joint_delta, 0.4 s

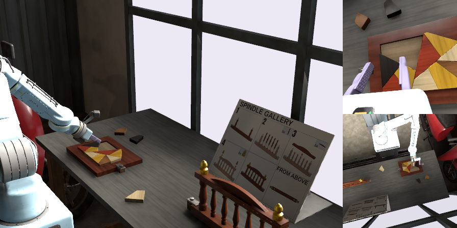R joints -87 58 -50 122 10 -17 -118, 479 322 60, 75 0 -66, 0 -100 0, 61. Torso joints 536. Base. Camera -257 -1257 842, 54 76 -36, 82 -58 -1

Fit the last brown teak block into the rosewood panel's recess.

R531557459301468747483504 B500500500
